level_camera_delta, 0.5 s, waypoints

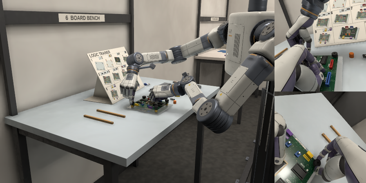R -30 394 1238, 0 100 0, -30 0 -96, 5, tips 12 33 124, 16 61 126, 7 45 69, -9 41 62, -22 39 56. L 87 403 1274, -33 80 50, 92 39 -3, 0, tips 21 -44 81, 17 -51 125, 6 -44 74, -10 -40 66, -22 -39 59. Base. Camera 433, 0 27 96, 100 0 0

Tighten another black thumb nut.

R500502501500500499509t500494500i502505500m500500500r500500500l500500500 L497516499498499498500t500500500i499496500m500500500r500500500l500500500 B500500500
